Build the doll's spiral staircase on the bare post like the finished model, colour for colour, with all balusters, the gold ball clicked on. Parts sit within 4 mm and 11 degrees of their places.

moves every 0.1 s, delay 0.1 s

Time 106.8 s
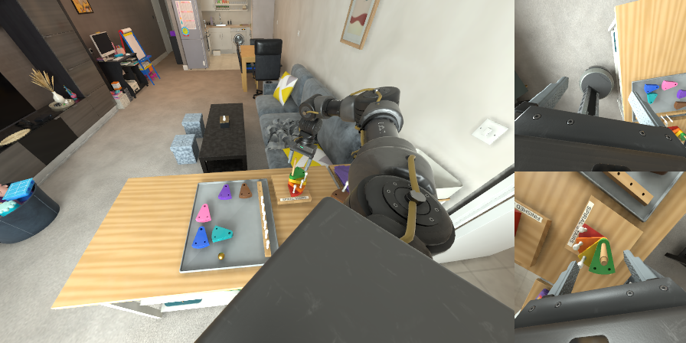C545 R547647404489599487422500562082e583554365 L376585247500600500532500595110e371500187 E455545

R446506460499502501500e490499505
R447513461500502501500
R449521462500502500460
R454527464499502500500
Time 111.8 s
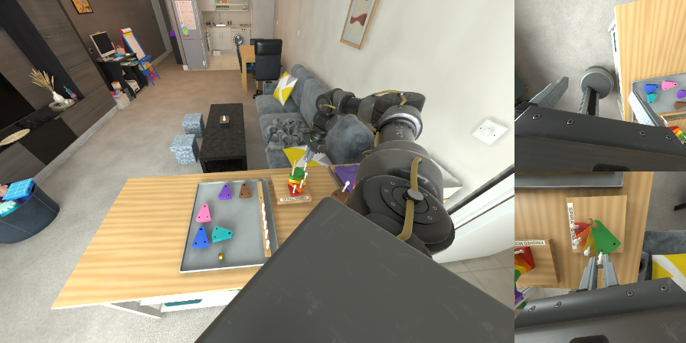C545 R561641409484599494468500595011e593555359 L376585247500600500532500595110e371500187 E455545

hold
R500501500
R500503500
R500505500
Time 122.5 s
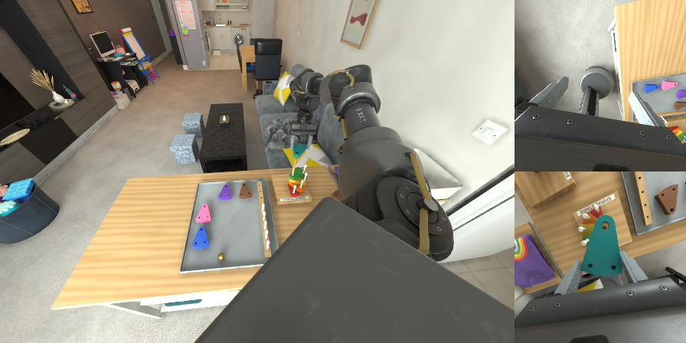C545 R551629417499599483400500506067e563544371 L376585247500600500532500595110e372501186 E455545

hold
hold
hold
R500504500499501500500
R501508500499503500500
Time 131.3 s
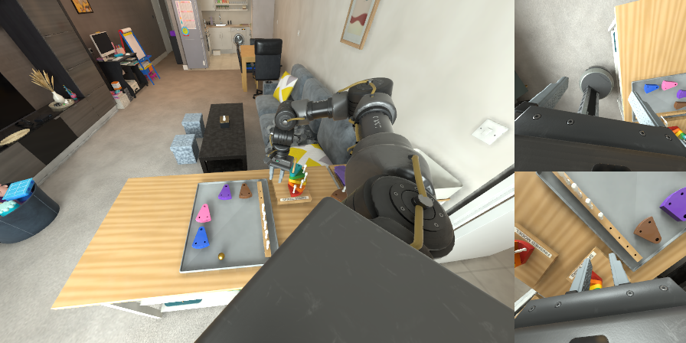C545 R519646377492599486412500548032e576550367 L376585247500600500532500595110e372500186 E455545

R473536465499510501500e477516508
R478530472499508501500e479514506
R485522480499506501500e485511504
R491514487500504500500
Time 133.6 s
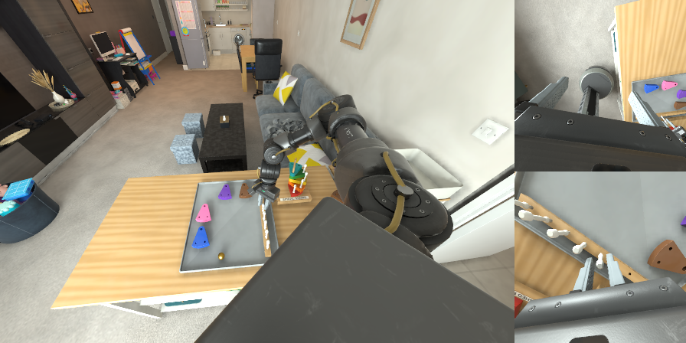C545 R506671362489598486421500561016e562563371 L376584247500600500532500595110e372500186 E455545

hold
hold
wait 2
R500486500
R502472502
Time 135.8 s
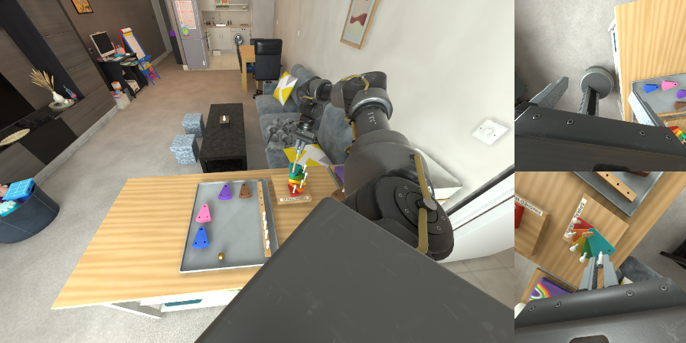C545 R552635416489598486421500561011e572547369 L376585247500600500532500595110e371500187 E455545

R508503502
hold
hold
R501500499
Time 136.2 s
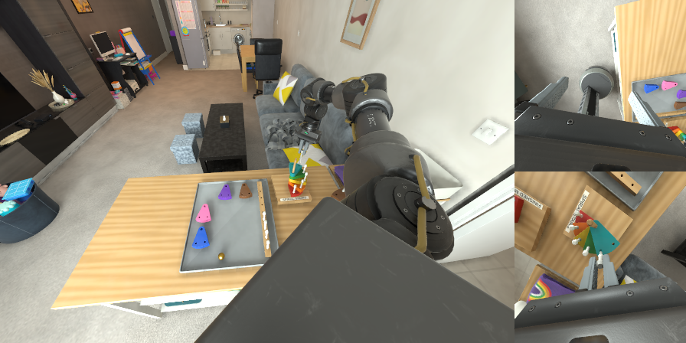C545 R555636417489598486421500561011e573548368 L376585247500600500532500595110e372500186 E455545

R501500499
hold
hold
hold
hold
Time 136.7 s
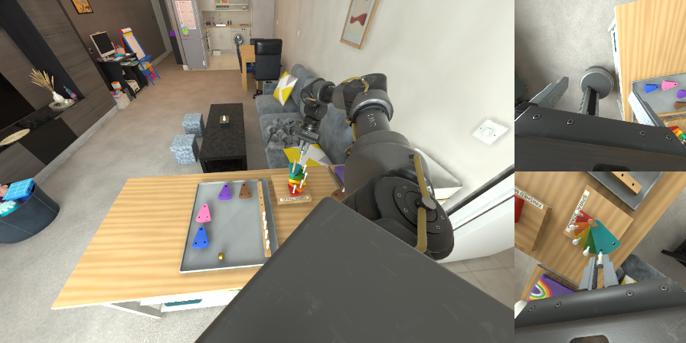C545 R555636417489598486421500561011e573548368 L376585247500600500532500595110e372500186 E455545

R500501500
R500503500
R500505499
R499506500
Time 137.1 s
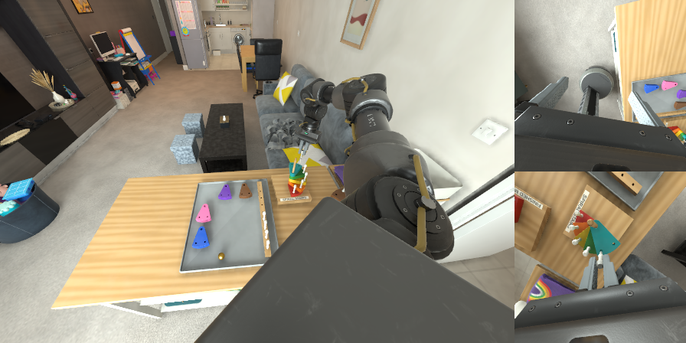C545 R555637417489598486421500561011e573548369 L376585247500600500532500595110e372500187 E455545

R499506500
R499505500
R500505499
R501505499
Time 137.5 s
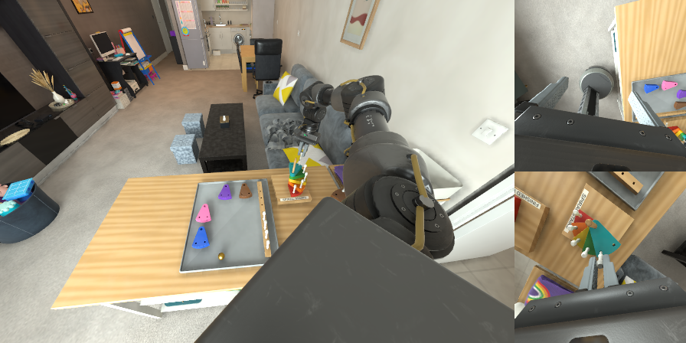C545 R555639417489598486421500561011e573550369 L376585247500600500532500595110e372500186 E455545

R501505500
R500506500
R499506500
R500505500
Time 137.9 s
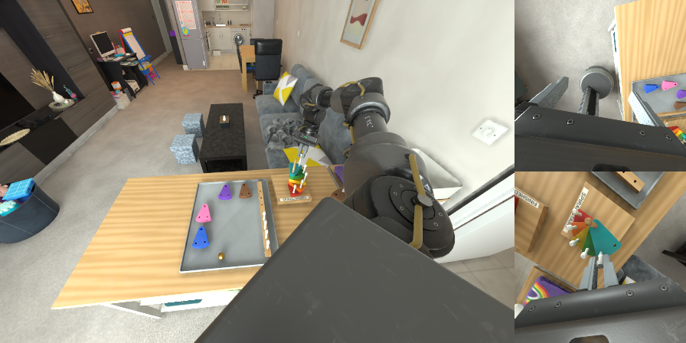C545 R555641417489598486421500561011e572551369 L376585247500600500532500595110e372500187 E455545

R500505500
R500505500
R500506500
R500505500
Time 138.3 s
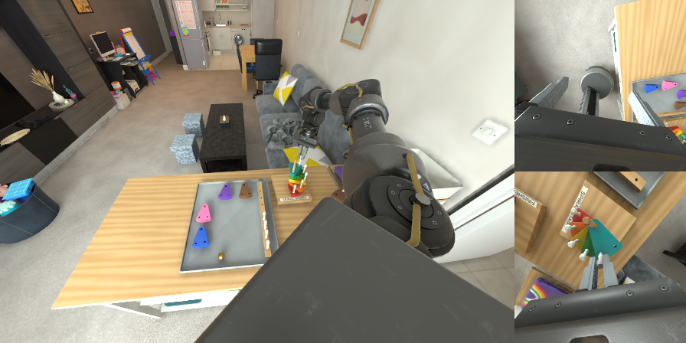C545 R555644417489598486421500561011e572552369 L376585247500600500532500595110e372500187 E455545

R500506500
R500505500
R500506500
R500505500
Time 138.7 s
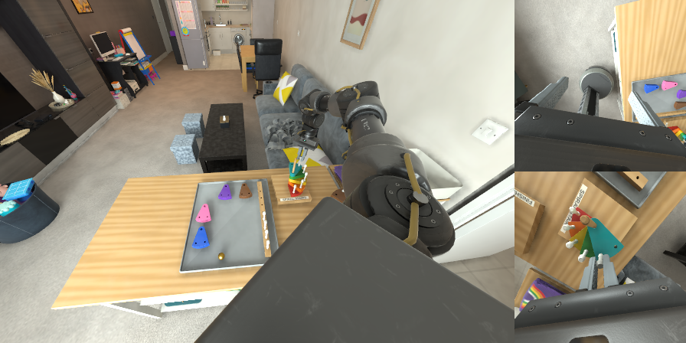C545 R555646417489598486421500561011e572553369 L376585247500600500532500595110e372500186 E455545

R500504500
hold
R500501500500500500518
hold
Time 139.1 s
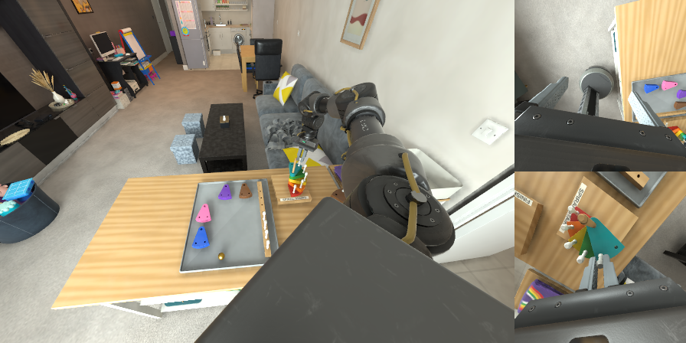C545 R555648417489598486421500561011e571554369 L376585247500600500532500595110e372500187 E455545

hold
hold
hold
hold
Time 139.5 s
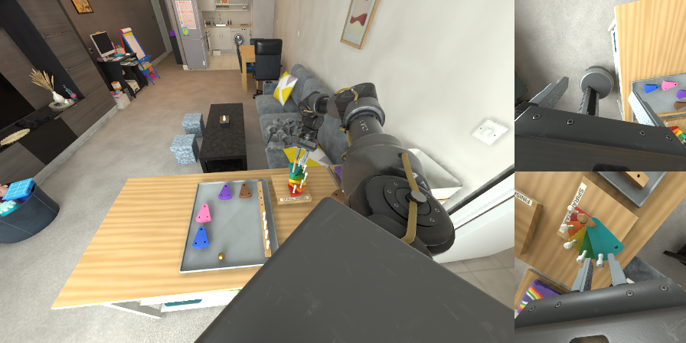C545 R555648417489598486421500561029e571554369 L376585247500600500532500595110e372500186 E455545

hold
hold
R500485499
R497470497500497500500
R487459489500485500500
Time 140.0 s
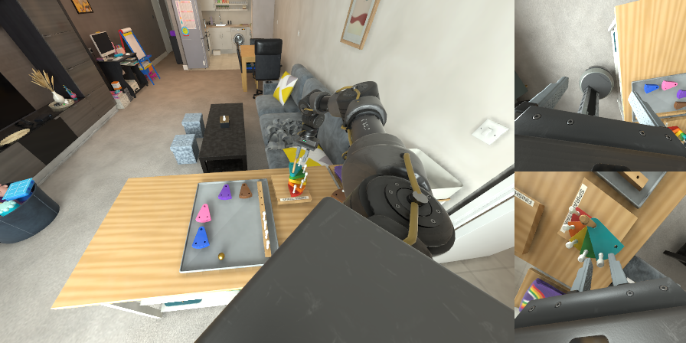C545 R555644417489598486421500561029e572553369 L376585247500600500532500595110e372500186 E455545

R475458478500472500520
R463462468500460499500
R455469462500452499540
R452483460499448499540
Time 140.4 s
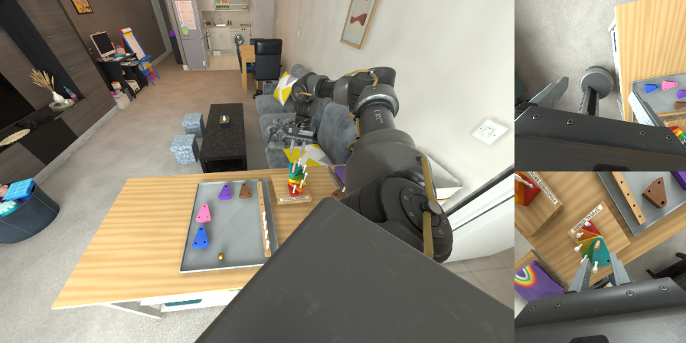C545 R544629407496599484402500522042e574544368 L376585247500600500532500595110e371500187 E455545

R450495459499446500535
R450507459499445500500
R450515459499445500500
R451522460499446500500e455498509
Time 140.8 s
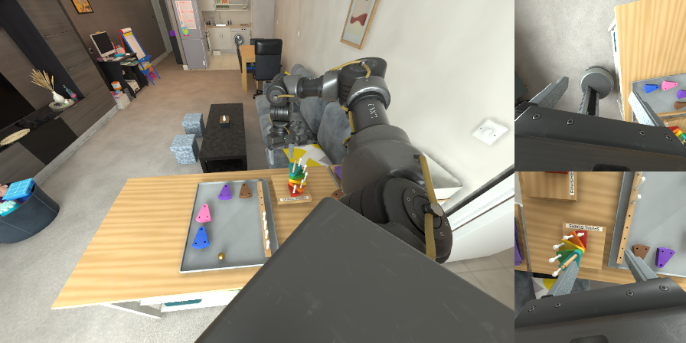C545 R524627391509599486414501449084e567539369 L376585247500600500532500595110e372500187 E455545

R450528460499447500500e449499508
R451530462499448500500
R450531461499447501500
R450530463499448501500
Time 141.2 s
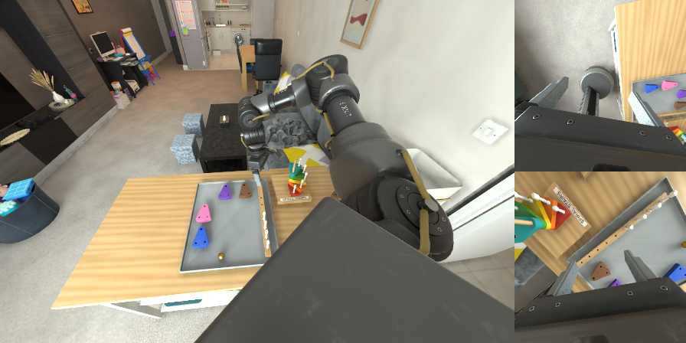C545 R504638375518598496473501404084e547539373 L376585247500600500532500595110e372500187 E455545

R450529463500449501500
R450529463500449500500
R450530462500449500500e436516486
R449530462500448500500e441525483
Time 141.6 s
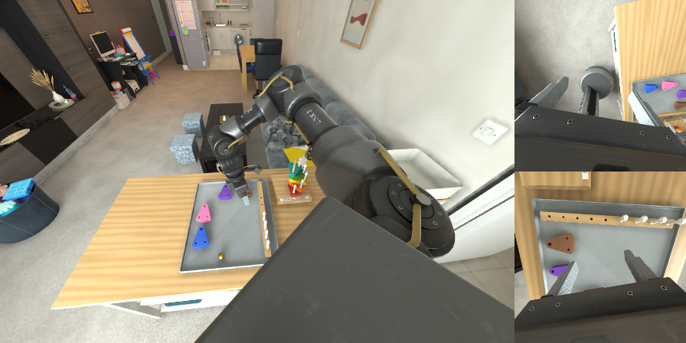C545 R483651360516598508545500411084e521545371 L376585247500600500532500595110e372500186 E455545

R449529462500448501500e447528481
R448529462499448501500
R449529462499449500500
R451528463500450500500
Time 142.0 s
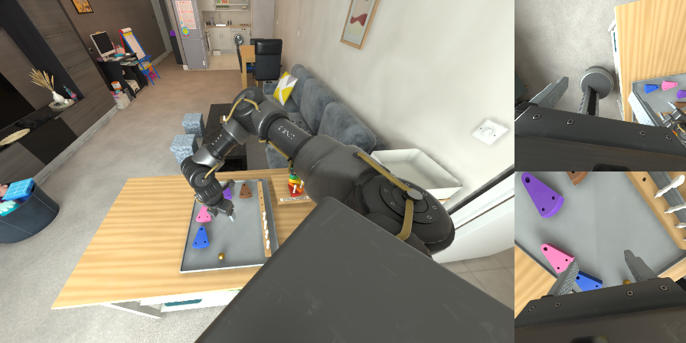C545 R462663344506598516593500465084e498555363 L376585247500600500532500595110e372500187 E455545

R452527463500451501500
R459523469500459501500
R468519475500467500500
R478512484500477500500
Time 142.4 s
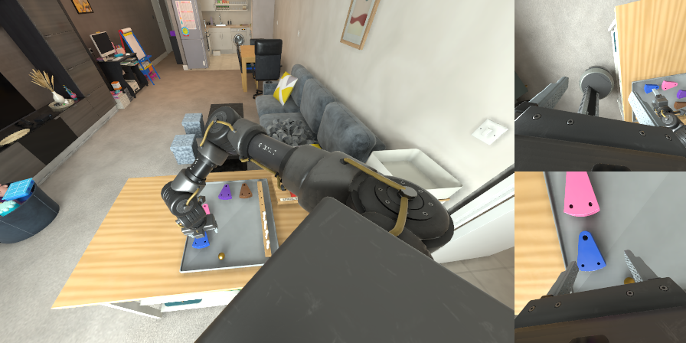C545 R444674330496598517596500527084e481563351 L376585247500600500532500595110e372500187 E455545

R487507490500486501500
R494503495500494501500
hold
R500500501500500500500
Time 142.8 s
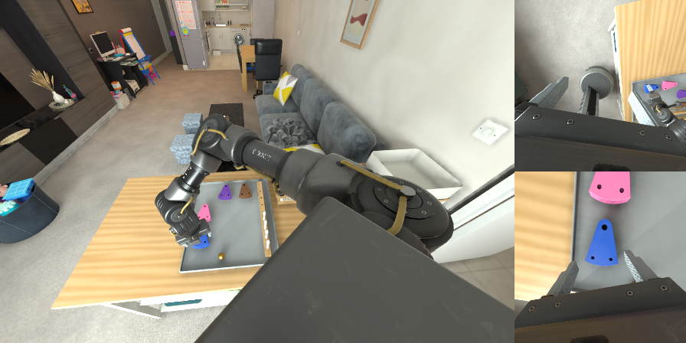C545 R439677326492598516590500544084e476565346 L376585247500600500532500595110e372500187 E455545

hold
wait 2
R501508500
R501517500
R501521499
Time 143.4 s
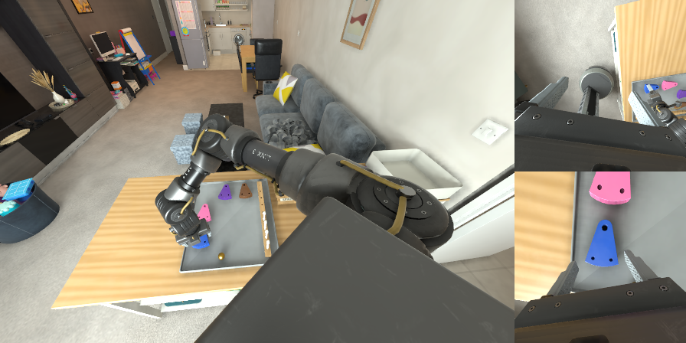C545 R439678327492598516590500544084e476566346 L376585247500600500532500595110e372500187 E455545

R500519500
R500515500
R500511500
R500506500
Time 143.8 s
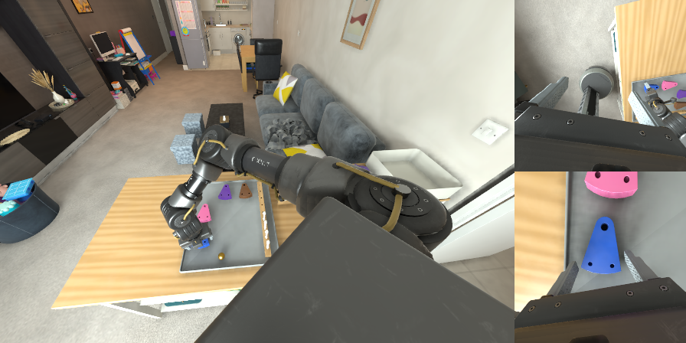C545 R439685326493598516590500544084e476572344 L376585247500600500532500595110e372500186 E455545

hold
hold
R500500500500500500467
hold
hold
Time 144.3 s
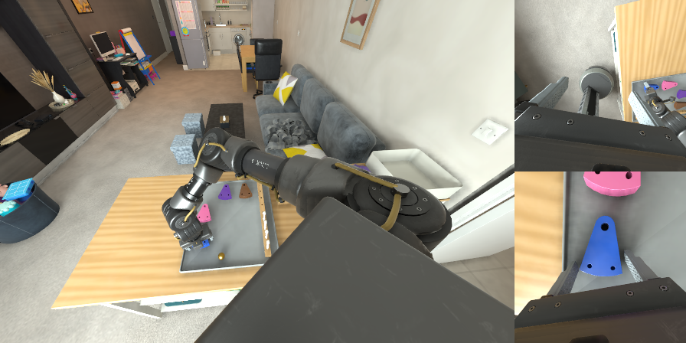C545 R439687326492598516590500544084e476574344 L376585247500600500532500595110e372500187 E455545

hold
hold
hold
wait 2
R501486500
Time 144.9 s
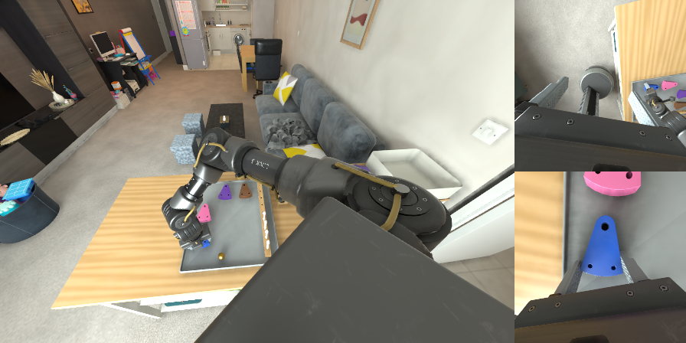C545 R439687326492598516590500544067e476574344 L376585247500600500532500595110e372500187 E455545

R504472503500503500500
R516466515500514500500
R531470527500525500500e524476526
R542471538500534500500e534475532
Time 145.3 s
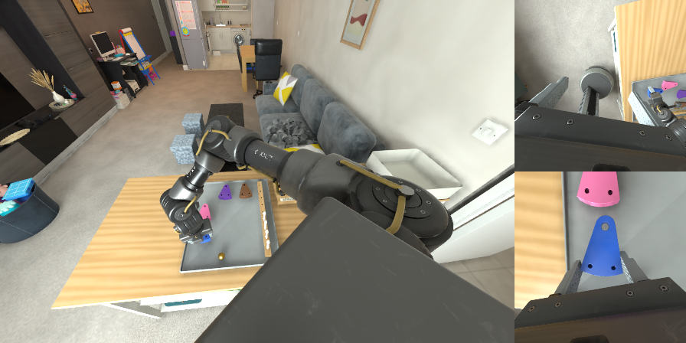C545 R443677330494598517595500533067e478567348 L376585247500600500532500595110e372500187 E455545

R547471542500538500500
R549472543500539500500
R549472543500540500500
R548472541500539500500
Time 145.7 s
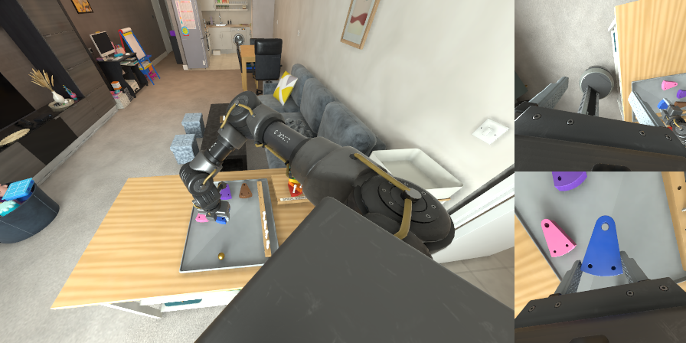C545 R462665347503598517598501480067e494557361 L376584247500600500532500595110e372500186 E455545

R547472541500539499500
R548472541500539499500
R547472540500539500500
R547472541500539500500e553482510
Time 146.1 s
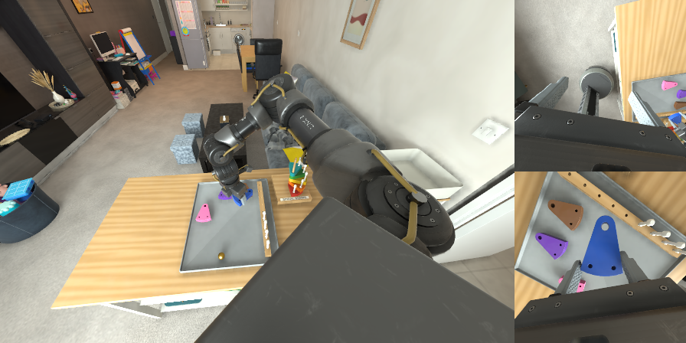C545 R482653364512598513572500431067e516549370 L376584247500600500532500595110e372500186 E455545

R547472541500539500500e551483506
R548472541500540499500e549484503
R547472539500539499500
R546471540500539499500
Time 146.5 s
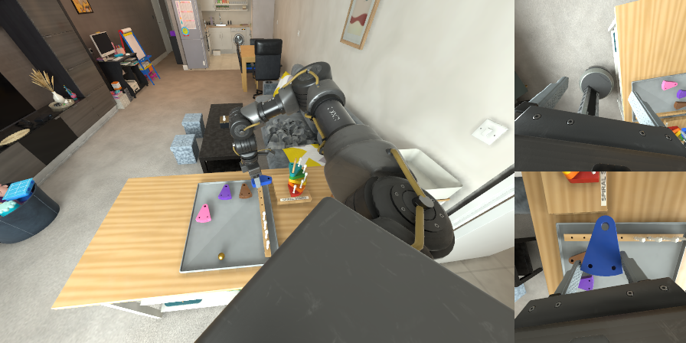C545 R501642381517598504523500403067e538543373 L376585247500600500532500595110e372500187 E455545

R545472540501538500500
R546472540501539500500
R546473540500539499500e521487495
R546479541500540499500e512489496
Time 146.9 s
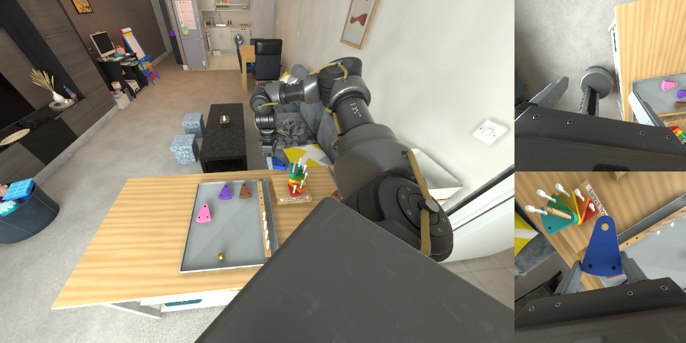C545 R520631397516599494468500405067e555540372 L376585247500600500532500595110e372500186 E455545

R545486541501539499500e504497499
R540497537500535499500
R533504532500529500500
R525509524501521499500
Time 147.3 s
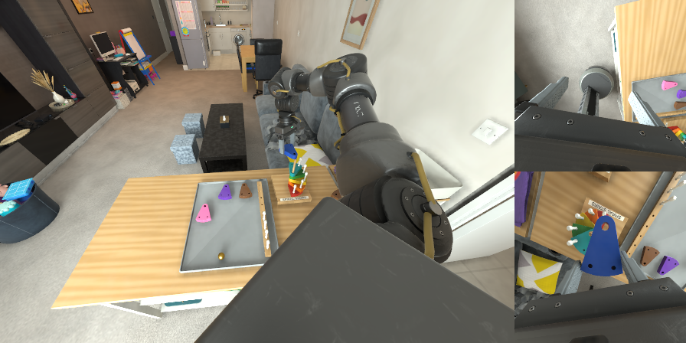C545 R537626413511598486424499434067e557538371 L376585247500600500532500595110e372500187 E455545

R516509515501514499500
R507505506
R502501502
R499499500500500500500
